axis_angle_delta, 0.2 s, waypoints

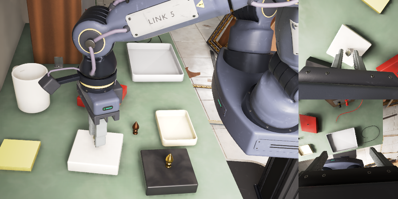R 433 -111 1115, 0 0 -100, 0 -100 0, 110. L 497 338 860, 0 0 -100, 44 -90 0, 26. Camera 432 850 1320, -5 -81 -58, -100 0 9

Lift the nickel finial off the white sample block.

right position: 0.0 0.0 0.0; rotation: 0.37 -0.93 -0.02 0.1
left position: 0.0 0.0 0.0; gripper: 1.2
